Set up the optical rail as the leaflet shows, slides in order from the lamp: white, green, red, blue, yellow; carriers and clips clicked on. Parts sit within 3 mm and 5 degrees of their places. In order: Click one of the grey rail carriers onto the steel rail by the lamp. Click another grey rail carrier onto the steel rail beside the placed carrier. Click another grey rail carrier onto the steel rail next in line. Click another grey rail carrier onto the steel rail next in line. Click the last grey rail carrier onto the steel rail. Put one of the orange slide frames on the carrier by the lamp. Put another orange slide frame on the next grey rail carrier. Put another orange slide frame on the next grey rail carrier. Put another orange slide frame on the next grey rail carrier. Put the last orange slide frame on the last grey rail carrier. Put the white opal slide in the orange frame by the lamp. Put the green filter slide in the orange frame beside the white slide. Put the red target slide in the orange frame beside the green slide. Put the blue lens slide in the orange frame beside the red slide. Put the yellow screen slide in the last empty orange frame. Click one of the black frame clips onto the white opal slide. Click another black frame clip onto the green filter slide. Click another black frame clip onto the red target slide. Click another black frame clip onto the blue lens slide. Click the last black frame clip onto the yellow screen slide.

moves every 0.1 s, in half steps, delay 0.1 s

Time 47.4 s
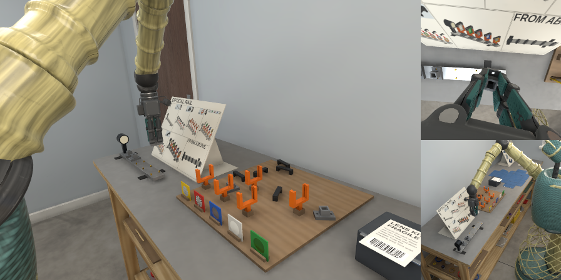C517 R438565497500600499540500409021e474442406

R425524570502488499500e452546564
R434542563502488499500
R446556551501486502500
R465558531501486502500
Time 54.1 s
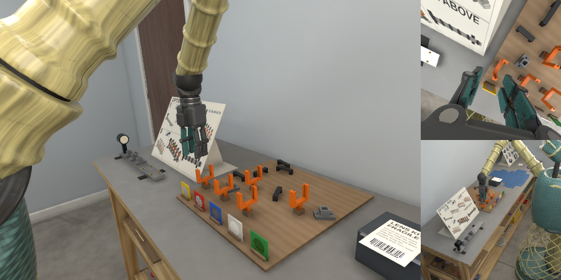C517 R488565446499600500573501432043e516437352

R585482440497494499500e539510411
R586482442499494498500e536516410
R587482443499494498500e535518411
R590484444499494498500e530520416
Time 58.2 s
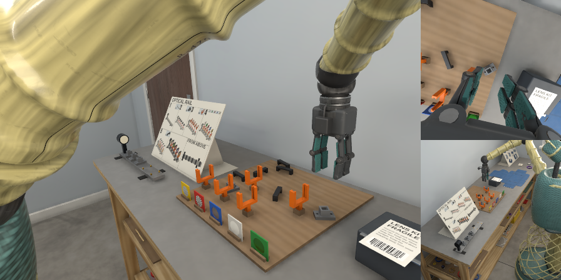C517 R569563396500600500550500413043e536461289

R494508501498534501500e495486512
R494540501500534500500e502494520
R496556500500536500500e505500525
R496556500500536500500e506502527
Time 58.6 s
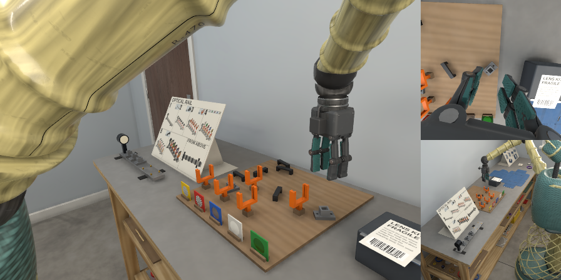C517 R568569396500600500524500403043e536459294

R493554499500534500500e506502527
R493552499500534500500e506502527
R496542500499534498500e505500525
R498532501499534498500
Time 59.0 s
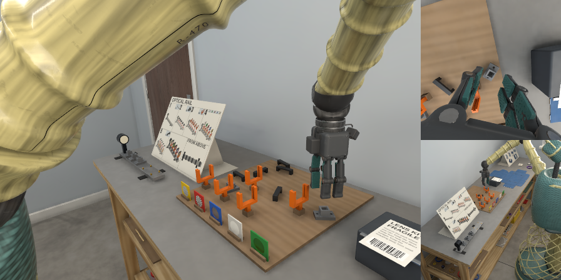C517 R568581396500600499498499400044e537459300

R498520501502526499500
R497512499502516499500
R497506499500508500500
hold
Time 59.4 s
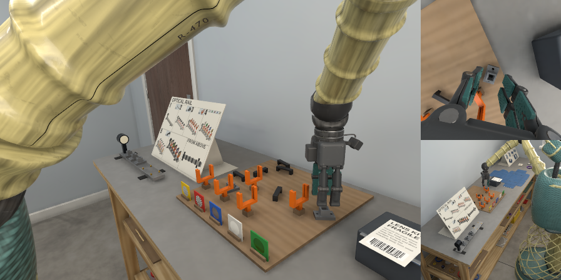C517 R567584396500600500484500401043e537458303

hold
hold
R497510499
R497524499500502500500
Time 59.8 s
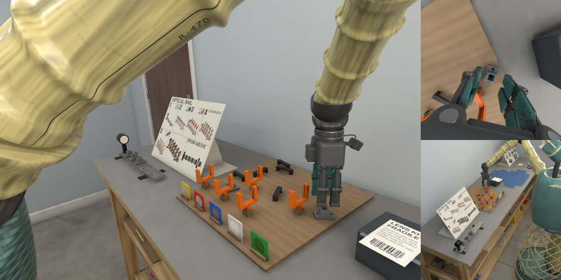C517 R567585396500600500484500401043e537458303

R500534500e509516508
R501536502502502499500e511518507
R499528498
R497516499
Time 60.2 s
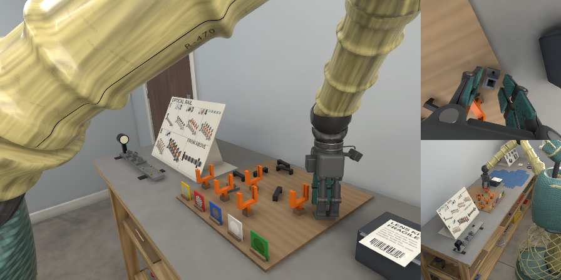C517 R568593396500600500482500402044e539461305

hold
R498500501
R500500500500500500460
R500500500500500500460
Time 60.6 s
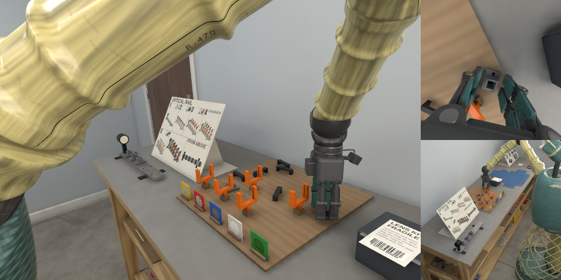C517 R568594396500600500482500402043e539462306

R498498501500500500460
R498498501500500500473
hold
hold
R497480499
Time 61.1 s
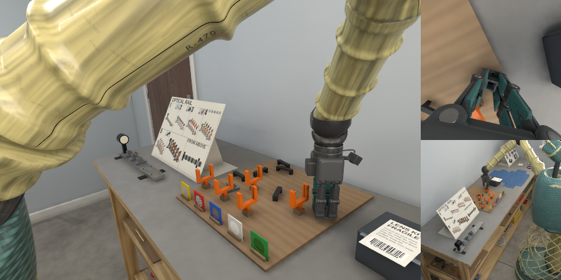C517 R568594396500600500482500402021e539462306

R497458499
R496436500500498500500e485480474
R493422504500494500500e482478469
R486410503500490500500e478470469
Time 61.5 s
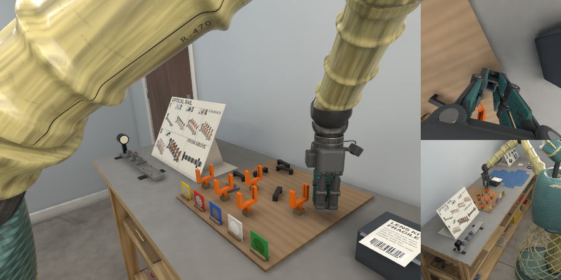C517 R567583396500600501483501401021e536457300

R475402505498488501500e473464472
R457406509498488501500e471462477
R439414514498488501500e470460483
R420436518498488501500e473462493
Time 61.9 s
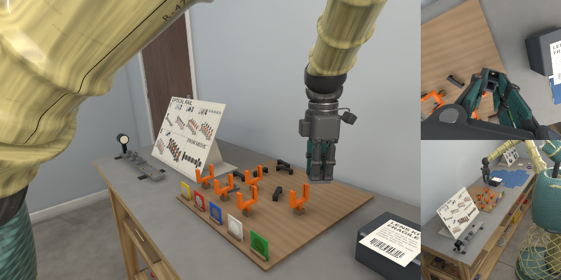C517 R560563398500600501492501400021e530449295

R407462518498490501500e476466502
R401486520500490500500e480470514
R396502523500488500500e484474525
R396510527501488502500e489478536
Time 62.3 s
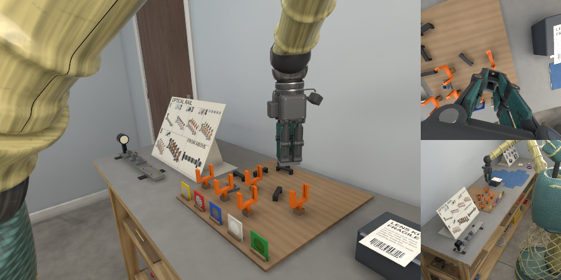C517 R540556402501600500500500400021e525441298

R397514533501488502500e490478547
R403516539501488502500e491480561
R404518545501488502500e489482570
R406518553501488502500e488484580
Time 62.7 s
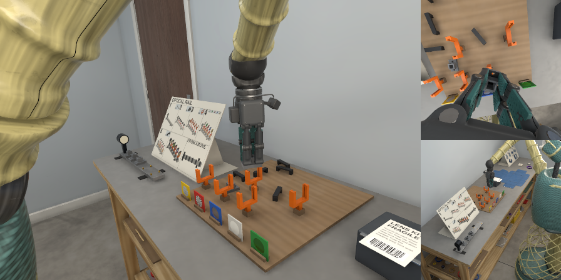C517 R518559409501600500509500400021e522436311

R411518558501488502500e487486586
R414518563501490502500e484488594
R419518567501490502500e482492598
R422518574501488502500e479498601
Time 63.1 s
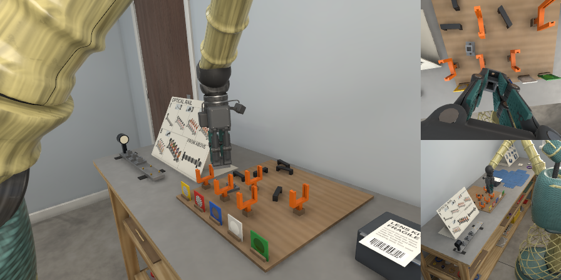C517 R499563422501600500518500402021e517432332

R426518577501488502500e478504600
R430518579502488503500e475506597
R429518582502488503500e473508598
R429516582503488501500e471512595
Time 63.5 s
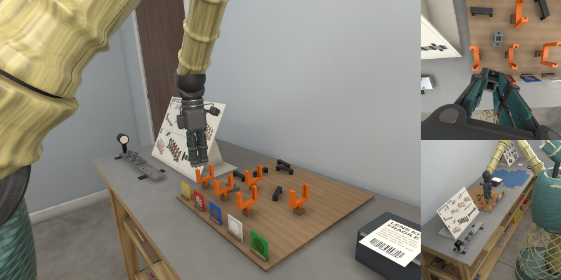C517 R483567439500600500527500404021e511433355

R428518580503488501500e469516591
R428518580501488502500e466520590
R429518582501490502500e464522590
R429518582503490501500e463524585
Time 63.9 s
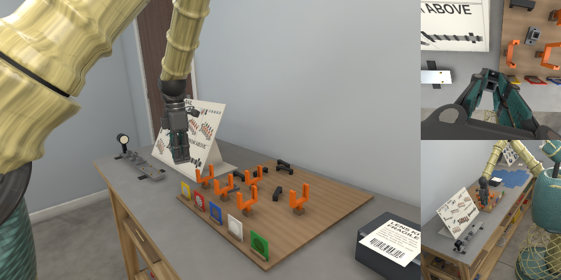C517 R468571457500600500535500406021e503437375

R430518579503488501500e461526582
R430518579501488502500e459530578
R431518581501488502500e457534578
R429518582503488501500e456536576
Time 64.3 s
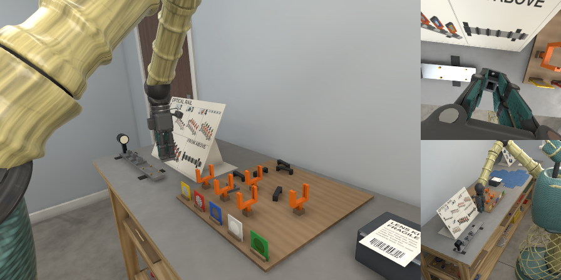C517 R452574474499600500543500410021e494443393

R430518579503490501500e456536573
R433520573502490499500e456538569
R438522570503488501500
R449522556501488502500
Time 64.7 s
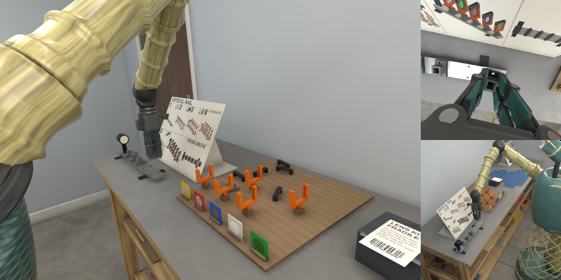C517 R438579491500600500550500414021e484451408

R462518542501488502500
R476514527503492501500
R487512514502494499500
R496508505
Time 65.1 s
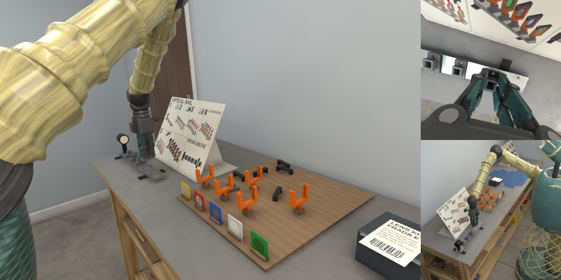C517 R430582499499600500557501418021e480456414

hold
R500500500
hold
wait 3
R499500498
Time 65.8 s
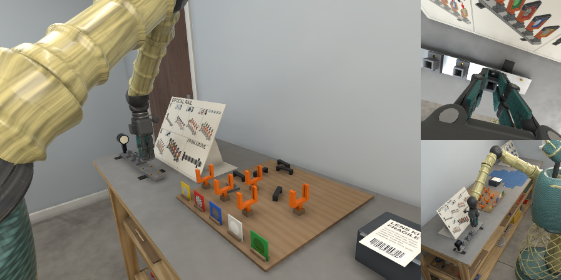C517 R430583500500600500558500418021e479456414

hold
R500500500
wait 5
R495512496e505510504
R491524492
